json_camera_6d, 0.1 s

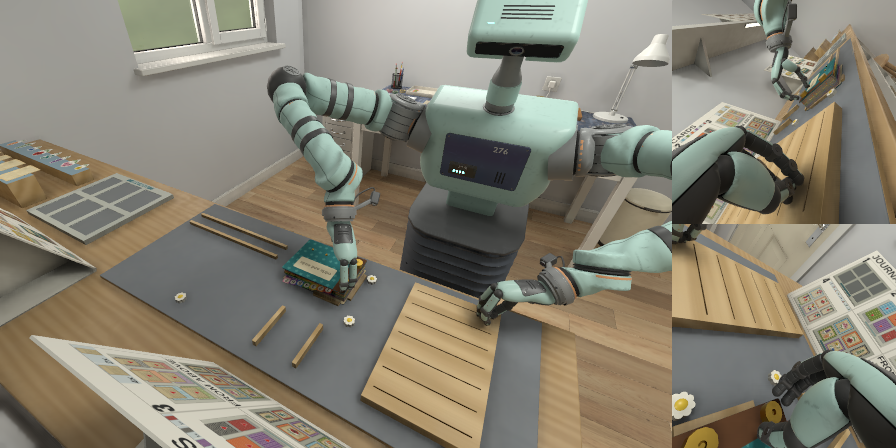R 19 106 649, -4 81 59, 8 59 -80, 27, tips 12 20 104, 20 59 105, 5 59 105. L 274 172 603, -42 76 49, 90 30 32, 0, tips 12 -42 100, 21 -41 103, 3 -35 102. Base. Camera 1345, 2 -81 -58
{"right": {"position": [0.019, 0.106, 0.649], "rotation": [0.996, -0.016, 0.083, 0.077, 0.590, -0.804], "gripper": 0.027, "thumb": [0.012, 0.020, 0.104], "index": [0.020, 0.059, 0.105], "middle": [0.005, 0.059, 0.105]}, "left": {"position": [0.274, 0.172, 0.603], "rotation": [-0.094, -0.577, 0.812, 0.901, 0.297, 0.316], "gripper": 0.000, "thumb": [0.012, -0.042, 0.100], "index": [0.021, -0.041, 0.103], "middle": [0.003, -0.035, 0.102]}, "base": [0.000, 0.000, 0.000]}

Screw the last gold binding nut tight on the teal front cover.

{"right": {"position": [0.016, 0.113, 0.650], "rotation": [0.986, -0.078, 0.145, 0.164, 0.573, -0.803], "gripper": 0.027, "thumb": [0.012, 0.020, 0.104], "index": [0.020, 0.059, 0.105], "middle": [0.005, 0.059, 0.105]}, "left": {"position": [0.274, 0.175, 0.605], "rotation": [-0.092, -0.579, 0.810, 0.902, 0.296, 0.314], "gripper": 0.000, "thumb": [0.007, -0.036, 0.103], "index": [0.021, -0.040, 0.103], "middle": [0.001, -0.041, 0.106]}, "base": [0.000, 0.000, 0.000]}
